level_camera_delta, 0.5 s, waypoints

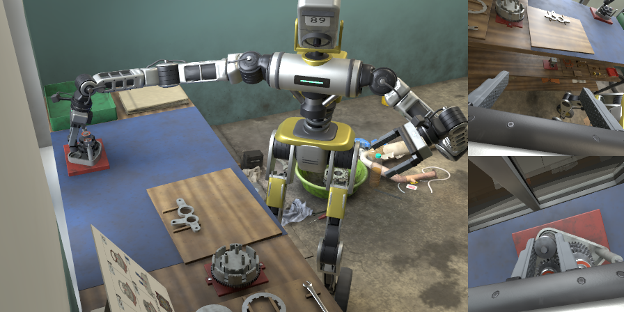R -576 911 1580, -36 93 -11, -28 0 96, 29. L 404 794 1244, -82 57 1, -10 -16 98, 110. Base. Camera 1864, -1 53 85, 100 2 0

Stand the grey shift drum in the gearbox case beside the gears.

R500526500500500500471 L500500500 B500500500
